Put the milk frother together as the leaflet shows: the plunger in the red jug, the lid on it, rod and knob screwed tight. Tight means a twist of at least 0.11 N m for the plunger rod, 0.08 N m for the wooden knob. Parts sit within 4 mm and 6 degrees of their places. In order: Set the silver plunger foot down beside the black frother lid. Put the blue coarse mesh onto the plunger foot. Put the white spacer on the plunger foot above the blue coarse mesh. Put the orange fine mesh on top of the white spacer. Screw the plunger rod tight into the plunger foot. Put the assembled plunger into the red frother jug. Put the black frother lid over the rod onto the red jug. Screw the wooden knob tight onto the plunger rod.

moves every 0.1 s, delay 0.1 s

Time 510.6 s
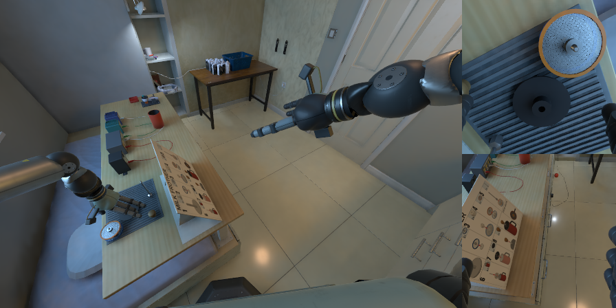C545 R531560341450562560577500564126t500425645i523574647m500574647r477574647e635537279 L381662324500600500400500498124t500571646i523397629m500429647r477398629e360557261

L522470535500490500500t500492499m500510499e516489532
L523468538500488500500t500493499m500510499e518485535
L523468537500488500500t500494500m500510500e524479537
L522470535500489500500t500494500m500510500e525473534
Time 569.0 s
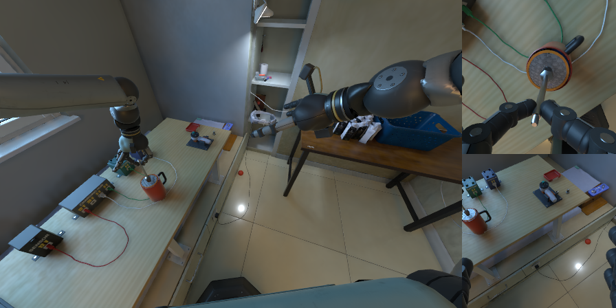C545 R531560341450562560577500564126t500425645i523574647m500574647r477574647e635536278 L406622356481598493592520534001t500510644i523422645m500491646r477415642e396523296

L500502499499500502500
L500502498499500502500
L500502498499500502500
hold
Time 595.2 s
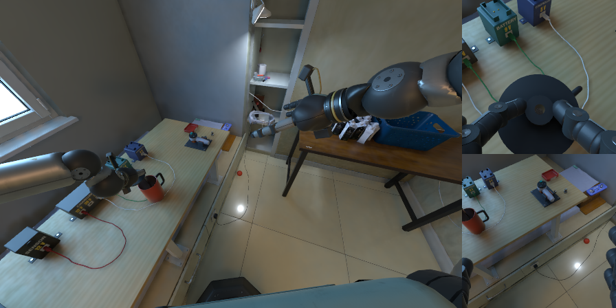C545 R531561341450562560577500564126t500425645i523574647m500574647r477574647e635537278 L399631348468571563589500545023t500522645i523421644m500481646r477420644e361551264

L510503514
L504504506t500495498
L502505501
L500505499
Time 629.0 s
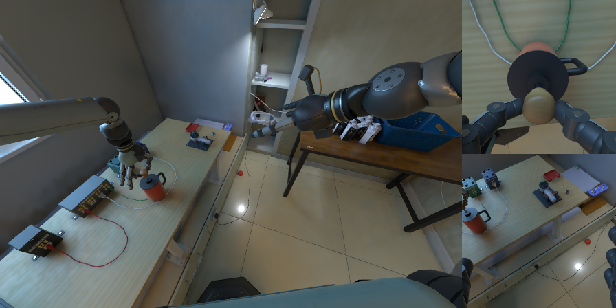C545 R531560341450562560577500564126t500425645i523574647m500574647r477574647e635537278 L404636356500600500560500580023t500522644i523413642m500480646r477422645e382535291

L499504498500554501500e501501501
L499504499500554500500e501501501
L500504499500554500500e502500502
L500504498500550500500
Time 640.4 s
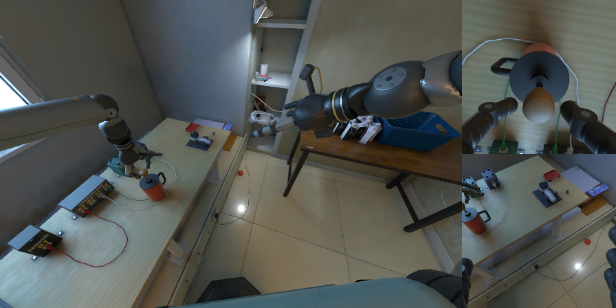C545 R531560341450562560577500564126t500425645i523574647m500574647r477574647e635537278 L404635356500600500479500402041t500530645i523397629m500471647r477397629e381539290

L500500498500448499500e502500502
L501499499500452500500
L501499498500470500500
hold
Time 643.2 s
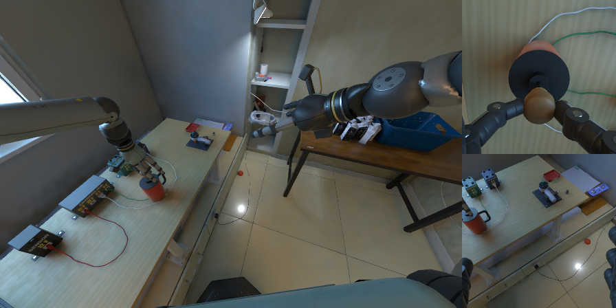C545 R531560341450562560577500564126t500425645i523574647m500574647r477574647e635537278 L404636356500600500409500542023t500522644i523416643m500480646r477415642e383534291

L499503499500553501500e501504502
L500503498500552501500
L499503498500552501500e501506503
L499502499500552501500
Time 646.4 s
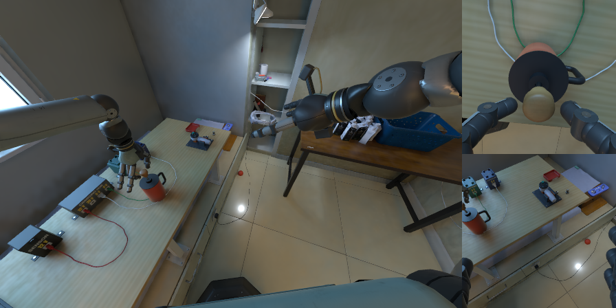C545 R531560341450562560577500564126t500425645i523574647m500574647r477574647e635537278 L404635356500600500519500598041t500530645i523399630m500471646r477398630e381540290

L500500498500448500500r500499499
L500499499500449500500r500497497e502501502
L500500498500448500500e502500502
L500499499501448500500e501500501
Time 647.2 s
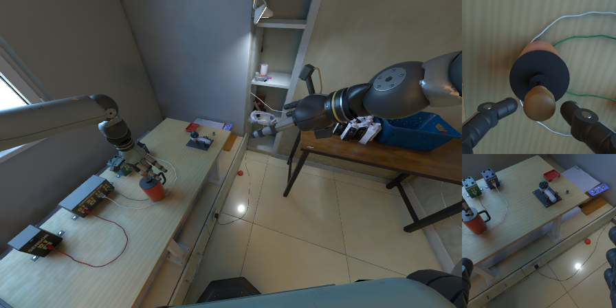C545 R531560341450562560577500564126t500425645i523574647m500574647r477574647e635537278 L404635356500600500402500518041t500530645i523398630m500471646r477399631e381540290

L500499499500448499500
L500499499500447499500e502498501
L500500498500449500500
L501498499501449500500e501503502
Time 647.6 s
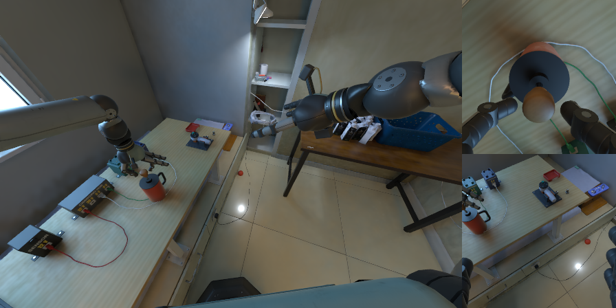C545 R531560341450562560577500564126t500425645i523574647m500574647r477574647e635536278 L404635356500600500418500443041t500530645i523398630m500471646r477399631e381540290

L500499498500448499500e501500501
L499499499500447499500
L500499499500449500500e503500503
L500500498500448500500e502499502
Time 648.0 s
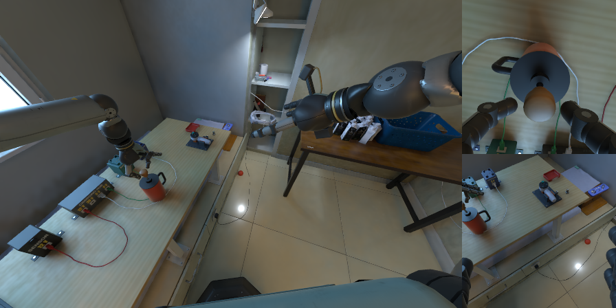C545 R531560341450562560577500564126t500425645i523574647m500574647r477574647e635537278 L404635356500600500482500402041t500530645i523398630m500471646r477399631e380540290

L501499499501448500500
L500500498500452499500
L499499499500470499500e501502501
L500499499500489500500
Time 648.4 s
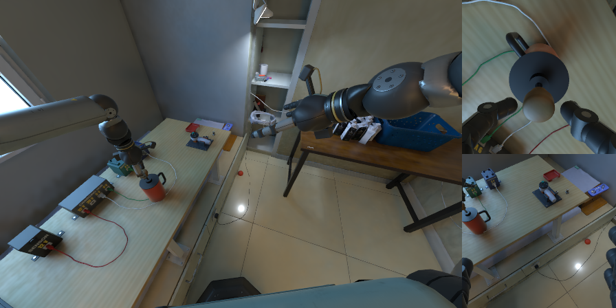C545 R531560341450562560577500564126t500425645i523574647m500574647r477574647e635537278 L404636356500600500551500414041t500530645i523398630m500471646r477399631e380542289

hold
hold
L500500499t500499500m500501500r500498498
Lt500496500m500505500
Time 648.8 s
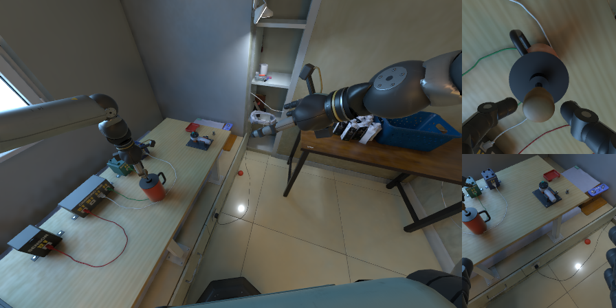C545 R531560341450562560577500564126t500425645i523574647m500574647r477574647e635536278 L404635356500600500555500416041t500530645i523398630m500471646r477399631e380541290

L499500499500501500500t500492500m500508500
Lt500489500m500510500
L500499499501501500500t500498500m500503500
Lt500493498i500502502m500512496r500500499
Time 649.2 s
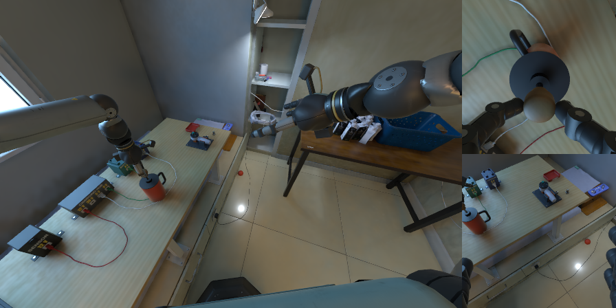C545 R531560341450562560577500564126t500425645i523574647m500574647r477574647e635536278 L404635356500600500554500416027t500523645i523398630m500479647r477400632e380541290

L500501499500501500500t500487495i500505504m500522491r500502502
L500503499500504500500t500482493i500508506m500527488r500505504
L500503498500521500500i500507505m500525489r500505504
L500504498500540501500t500482493i500506505m500526489r500506504
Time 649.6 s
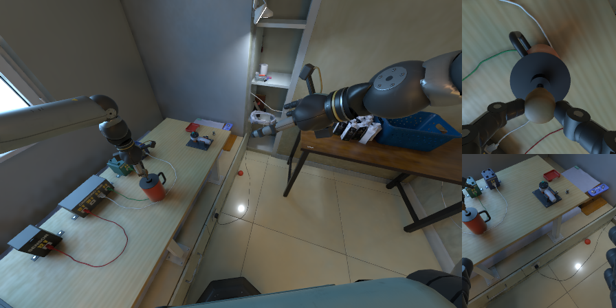C545 R531560341450562560577500564126t500425645i523574647m500574647r477574647e635536278 L404636356500600501547501412023t500522644i523404635m500481645r477405635e380541290

L500504499500549501500i500507504r500505503
L500503499499552501500i500507504r500504503e505492503
L499503498499552500500i500506504r500506504
L499503499500552500500i500507504r500505503
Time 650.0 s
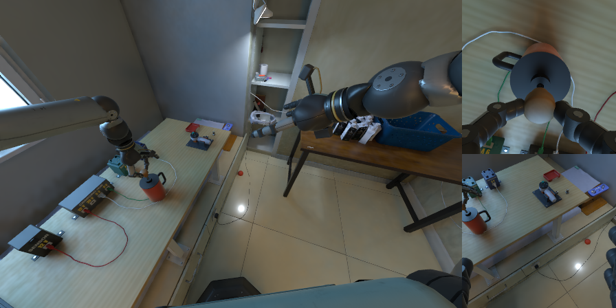C545 R531560341450562560577500564126t500425645i523574647m500574647r477574647e635537278 L404636357500600500477500403023t500522644i523413640m500481645r477410639e381539290

L499503498500553501500i500507504r500501501e505493503
L499503498500552501500i500504502r500501500
L500503498499552501500i500503501e504498503
L499503498499553501500
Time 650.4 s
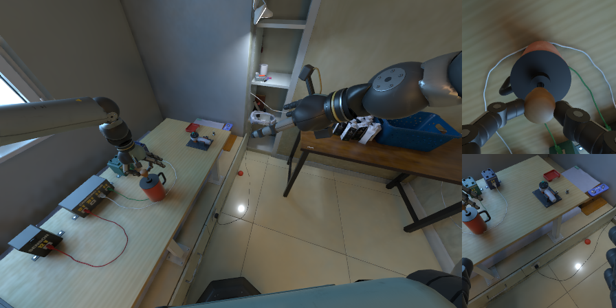C545 R531560341450562560577500564126t500425645i523574647m500574647r477574647e635537278 L404636357500600501415501447023t500522644i523418644m500481645r477414642e382535290

L499503499500553500500i500503501r500503502e501504502
L499503499500553500500r500504502
L499503498500552501500e502503503
L499503498500553501500
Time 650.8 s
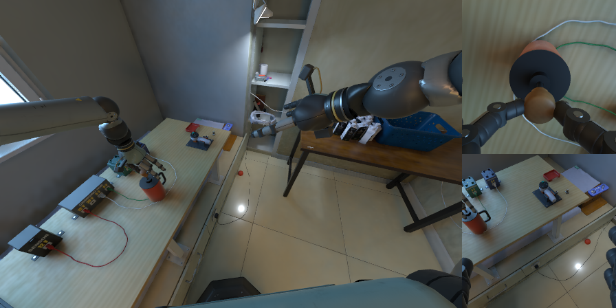C545 R531560341450562560577500564126t500425645i523574647m500574647r477574647e635537278 L404636357501600500403501523023t500522644i523421645m500481645r477418644e382535291

L499503499500553501500r500502501e502504503
L500503499500552501500
L499503498500553501500e502502503
L499503499500553501500
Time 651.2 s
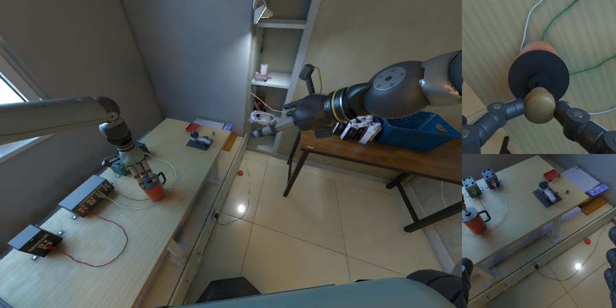C545 R531560341450562560577500564126t500425645i523574647m500574647r477574647e635537278 L404636356500600500447500585023t500522644i523422645m500481645r477420645e383535291

L499503499500553501500e502504503
L500503499500552501500
L500503499500553500500e500504501
L500503499500553500500
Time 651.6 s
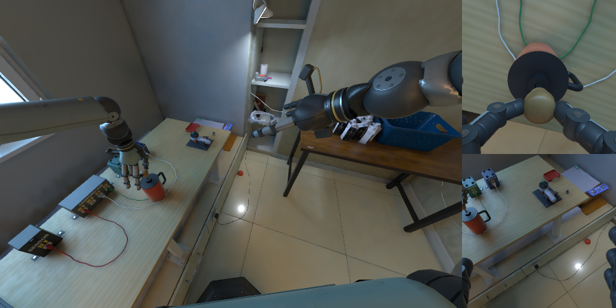C545 R531560341450562560577500564126t500425645i523574647m500574647r477574647e635537278 L404636356500600500522501598023t500522644i523422645m500481645r477421645e383534291

L499503499500553501500e502500502
L500503499500554501500e500504501
L500503498500553500500
L500503498500552500500e500503501
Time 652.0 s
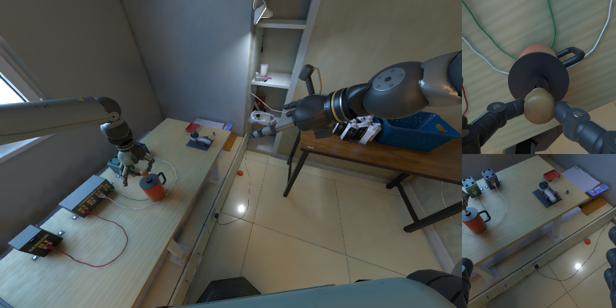C545 R531560341450562560577500564126t500425645i523574647m500574647r477574647e635537278 L404636356499600500585501552023t500522644i523422645m500481645r477421645e383535291

L500503499500552500500
L500503499500549500500
L500503498500532500500
L500503498
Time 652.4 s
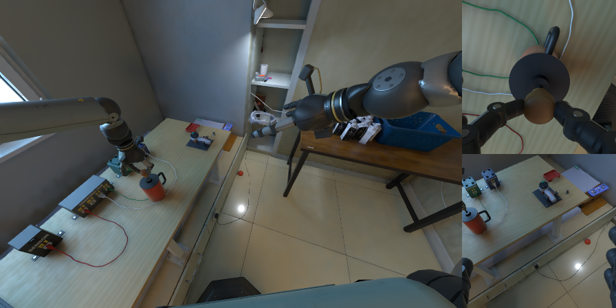C545 R531560341450562560577500564126t500425645i523574647m500574647r477574647e635537278 L404636357500600500599500483023t500522644i523422645m500481645r477421645e384533291

L500503499500502500500
hold
L500502498t500487496m500520493
L500500498t500495499m500507498
L500497499499499499500t500501500m500500501
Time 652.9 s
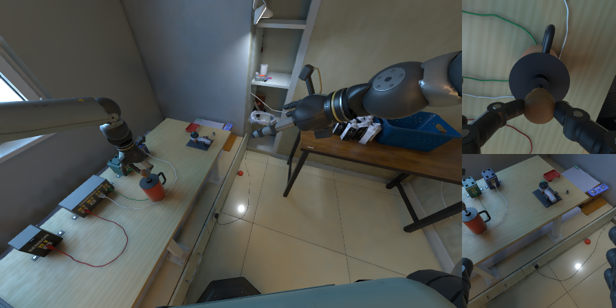C545 R531560341450562560577500564126t500425645i523574647m500574647r477574647e635537278 L404636356499600500598501479024t500522644i523422645m500481645r477421645e384533291

Lm500499500
L500498499500496500500t500501500
L500499498501479500500m500500499
L500499498501460499500t500503499m500498499
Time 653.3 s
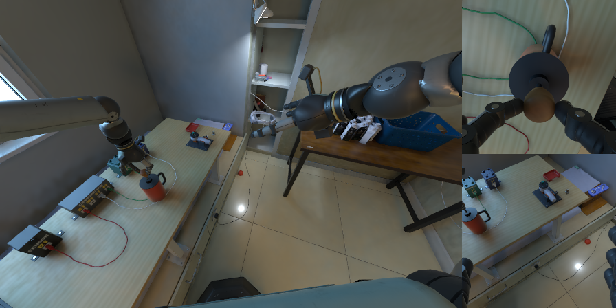C545 R531560341450562560577500564126t500425645i523574647m500574647r477574647e635537278 L404636356500600500599500486028t500524644i523422645m500478646r477421645e384533291

L500499498500450499500t500506500i500492496m500494500r500492496
L500500498500449500500i500484491m500494500r500486492
L501500499500449500500t500504501i500484490m500496501r500487492
L500499499500448499500i500485490m500498501r500490493
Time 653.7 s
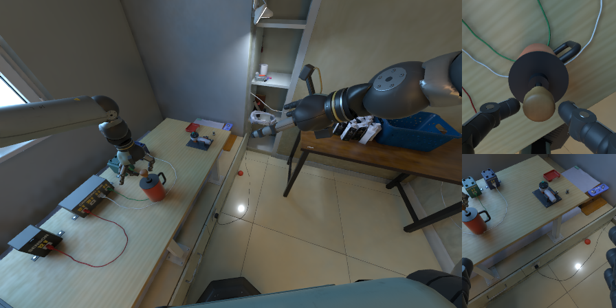C545 R531560341450562560577500564126t500425645i523574647m500574647r477574647e635537278 L404636356500600500583500556037t500529644i523411639m500473646r477411640e382537290

L500499499500448499500i500490493r500491493
L500499499500448500500i500494495r500491493e501505502
L500500499500448500500i500498498e503497502
L500499499500448500500i500498498
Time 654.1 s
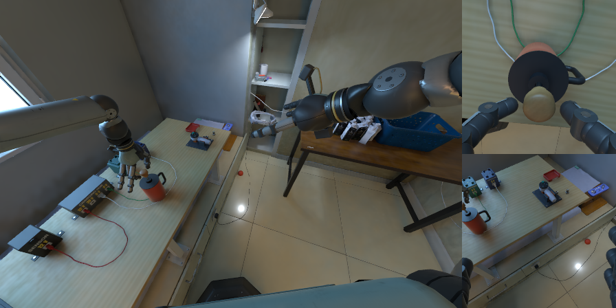C545 R531560341450562560577500564126t500425645i523574647m500574647r477574647e635537278 L404636356500600500519500598040t500530645i523400631m500472647r477400631e381540290

L500499499500449499500i500497497e502500502
L500500499501449499500i500496496r500499499
L500499499501449500500e501503502
L500500498500448500500e503497502
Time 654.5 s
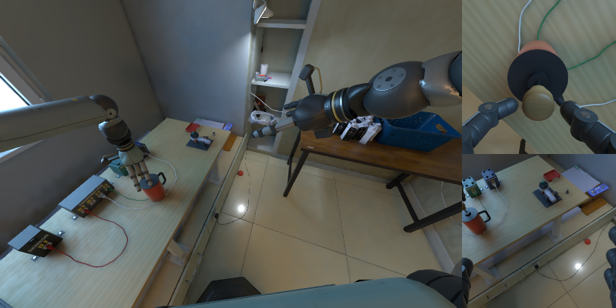C545 R531560341450562560577500564126t500425645i523574647m500574647r477574647e635537278 L404636356500600501445500583040t500530645i523401632m500472647r477398630e380540289

L500499499500448499500
L500499499500448499500e503500503
L500499498500448499500
L501498499500448500500e503500503
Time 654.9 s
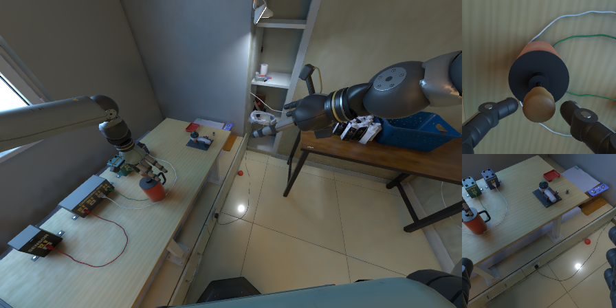C545 R531560341450562560577500564126t500425645i523574647m500574647r477574647e635537278 L404636356500600500402500519040t500530645i523401632m500472647r477397629e381540290

L500500498500449500500e504497503
L500499500500448500500
L500500499500448499500e502501502
L500500498500448499500
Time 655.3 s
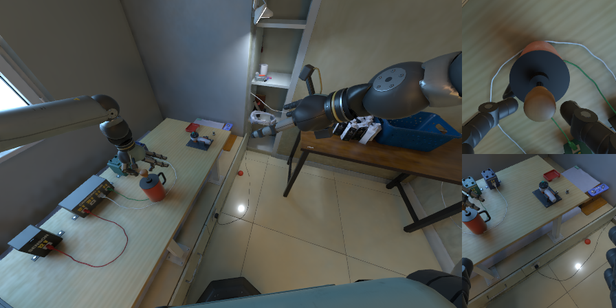C545 R531560341450562560577500564126t500425645i523574647m500574647r477574647e635537278 L404636356500600500416499445040t500530645i523401632m500472647r477397629e381540290

L500498498501448500500e501500501
L499499498500448500500e502497501
L500499499500448499500
L501500499500448499500e502500502
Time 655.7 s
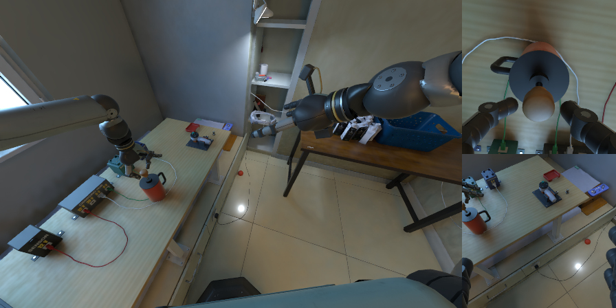C545 R531560341450562560577500564126t500425645i523574647m500574647r477574647e635536278 L404635356500600499480499402040t500530645i523401632m500472647r477397629e381539290

L500500499500448500500
L500498499501452500500
L500500498501470500500
hold
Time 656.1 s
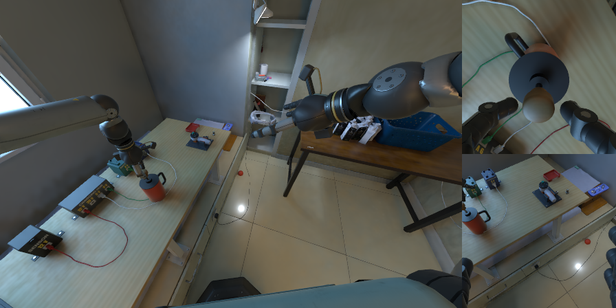C545 R531560341450562560577500564126t500425645i523574647m500574647r477574647e635537278 L404636356500600500550500413040t500530645i523401632m500472647r477397629e380541290

L500499499
hold
Lt500499500i500497497m500502500
Lt500495500m500505500
L500499499500500499500t500492500m500508500
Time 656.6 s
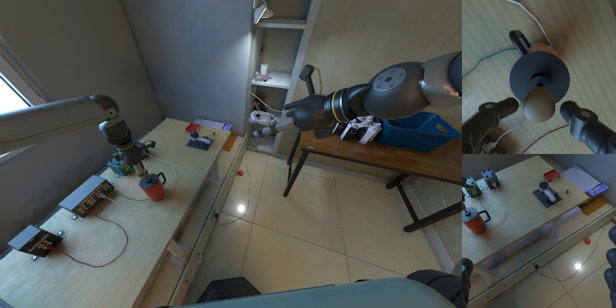C545 R531560341450562560577500564126t500425645i523574647m500574647r477574647e635537278 L404636356500600500553500415039t500530645i523401632m500473647r477397629e380542290

L500499499500501499500t500489500
Lt500495500m500505500
Lt500500499m500501500
Lt500495498i500498498m500513496r500502502
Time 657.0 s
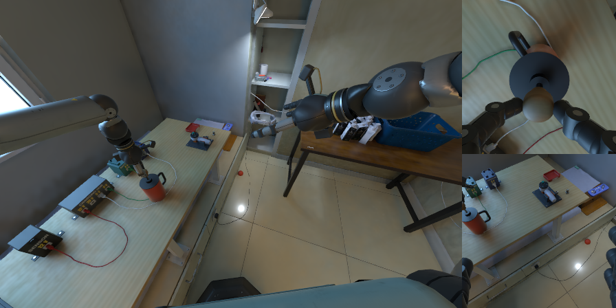C545 R531560341450562560577500564126t500425645i523574647m500574647r477574647e635537278 L404636356501600500552500414027t500523645i523401633m500478647r477397629e380542290

L500501499500501500500t500487495i500501500m500523491r500505505
L500503499500504500500t500481493i500504503m500529487r500506505
L500503499500521500500i500504503m500527488r500507505e505496504
L500504498500540501500t500481493i500503502r500506505
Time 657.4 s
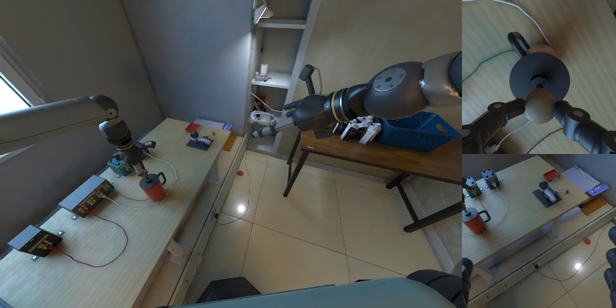C545 R531560341450562560577500564126t500425645i523574647m500574647r477574647e635537278 L404636356501600500546500411023t500522644i523407637m500481646r477403634e380542290

L499504498500549501500i500502501r500507505
L499504499499551501500i500501500r500507504e506493504
L499504499499552501500r500506504e507490504
L499503499500552500500i500497498r500507504e506490503
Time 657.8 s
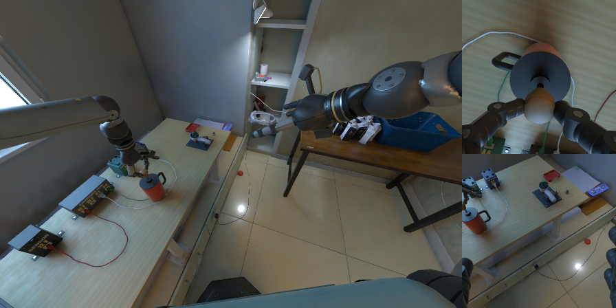C545 R531560341450562560577500564126t500425645i523574647m500574647r477574647e635537278 L404636357500600500475500403023t500522644i523415642m500481646r477411640e382538291

L499503498500552500500r500507504
L499504498500553501500e502500502
L499504499500553501500e502503503
L499504499499552500500r500503501e501504502
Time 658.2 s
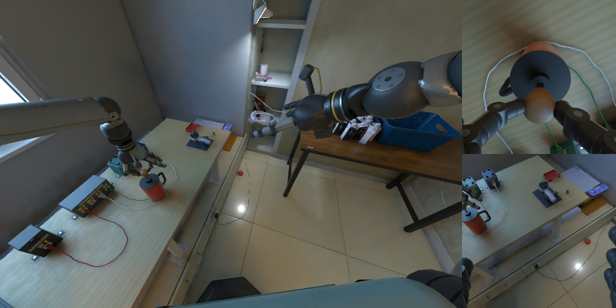C545 R531560341450562560577500564126t500425645i523574647m500574647r477574647e634537278 L404636357499600500415500448023t500522644i523414642m500481646r477418643e383535291

L499503499499552500500e502502502
L499504499500552501500e500504501
L499504499500552501500r500502501e501503502
L499504499500552501500e501502502
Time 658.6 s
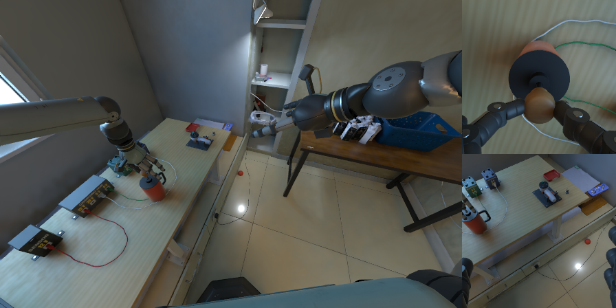C545 R531560341450562560577500564126t500425645i523574647m500574647r477574647e635537279 L404636357499600500403499523023t500522644i523414642m500481646r477421644e383535291

L499504499500553501500e501501501
L500504499500553500500e500503501
L500503499500553500500e501503502
L499504499500552501500e501504502
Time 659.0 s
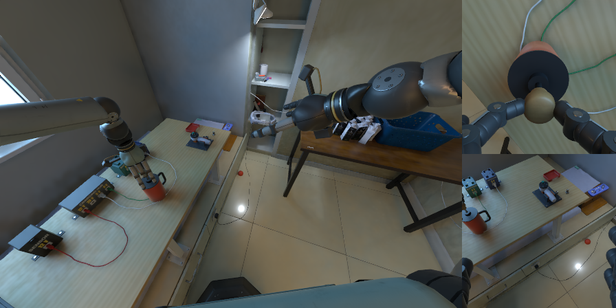C545 R531560341450562560577500564126t500425645i523574647m500574647r477574647e635537279 L404636357500600500447500585023t500522644i523414642m500481646r477422645e383535291

L500504499500553501500e501504502
L500503499500553501500e502500502
L500504499500553500500e501502502
L500503499500552500500e501503502
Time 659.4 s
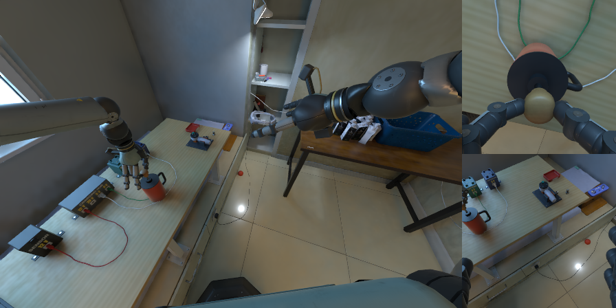C545 R531560341450562560577500564126t500425645i523574647m500574647r477574647e635537279 L404636357500600500523500597023t500522644i523414642m500481646r477422645e383535291

L500503499500553500500e500504501
L500504499500552501500
L500504498500552501500e501503502
L500503498500553500500e501501501
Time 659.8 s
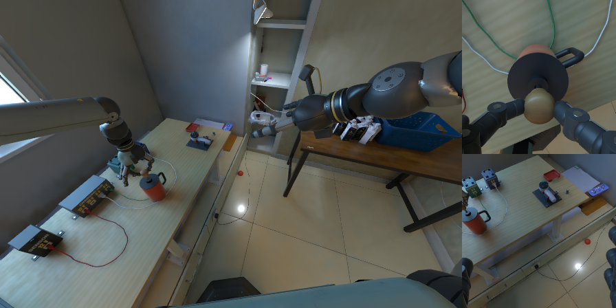C545 R531560341450562560577500564126t500425645i523574647m500574647r477574647e635537278 L404636357500600500585500553023t500522644i523414642m500481646r477422645e383535291

L500503499500552500500
L500503499500549500500
L500503498500531500500
L500503498500512500500
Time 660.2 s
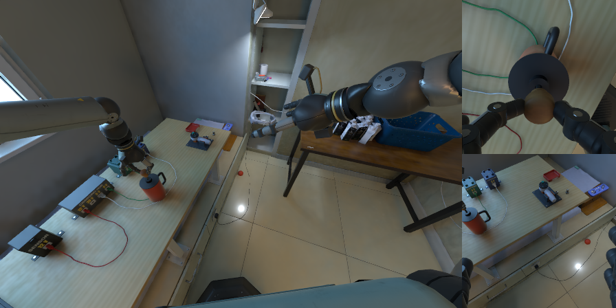C545 R531560341450562560577500564126t500425645i523574647m500574647r477574647e635537278 L404636357500600500599500484023t500522644i523414642m500481646r477422645e384533291

hold
hold
L499501498t500486495i500498499m500521492
L499498498t500495499i500499500m500507498
L500498499499499500500t500501500m500500501
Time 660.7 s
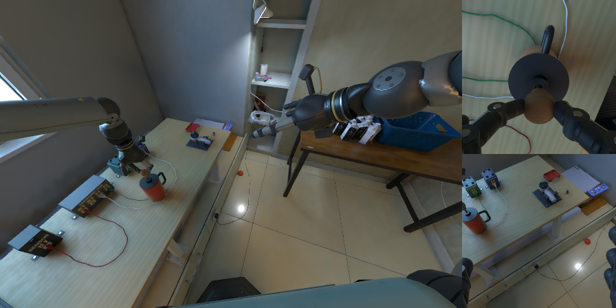C545 R531560341450562560577500564126t500425645i523574647m500574647r477574647e635537278 L404636357500600500598500480023t500522644i523413642m500481646r477422645e384532291

L500499499500495500500i500501500m500499500
L500499498500478500500
L500499498500459500500t500501499m500500499
L500499499500449500500t500503500i500496497m500498500r500498499
